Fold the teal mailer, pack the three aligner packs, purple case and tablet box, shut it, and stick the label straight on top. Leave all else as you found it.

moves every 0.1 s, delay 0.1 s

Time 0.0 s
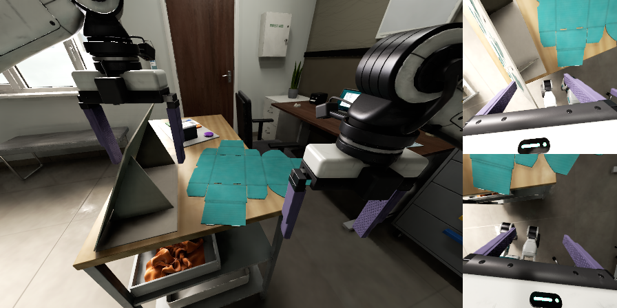C531 R543570292500600500600500502128e610536283 L456549320500600500600500502128e401514280 E499531

hold
R500498500 L500498500
R500494500e500494500 L500494500e500494500
R500487500e500487500 L500487500e500487500
R500482500e500482500 L500481500e500481500
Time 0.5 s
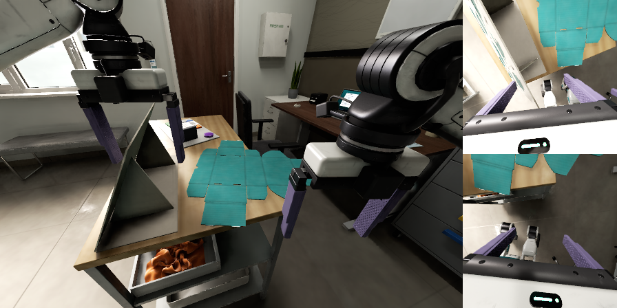C531 R543569292500600500600500502128e610537283 L456548320500600500600500502128e401515280 E499531

R500477500e499478500 L500477500e501478500
R500474500e499477501 L500475500e502477500
R500477500e499478500 L500477500e501479500
R500482500e500481500 L500481500e500481500
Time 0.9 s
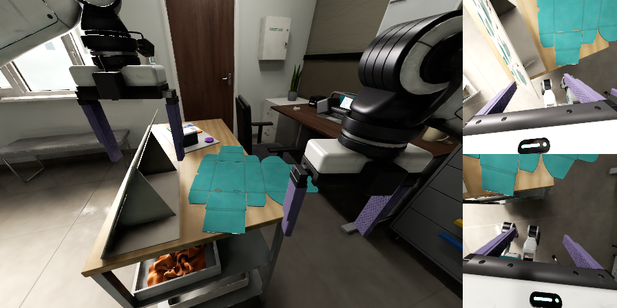C531 R543568292500600500600500502128e609536283 L456547320500600500600500502128e401515280 E499531

R500482500e500481500 L500482500e500481500
R500482500e500481500 L500482500e500481500
R500481500e500481500 L500481500e500481500
R500482500e500482500 L500482500e500482500
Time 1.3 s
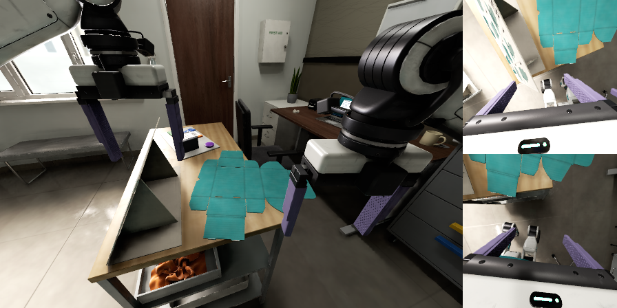C531 R543568292500600500600500502128e609536283 L456547320500600500600500502128e402514280 E499531

R500482500e500482500 L500482500e500482500
R500482500e500482500 L500482500e500482500
R500481500e500482500 L500481500e500482500
R500482500e500482500 L500482500e500482500
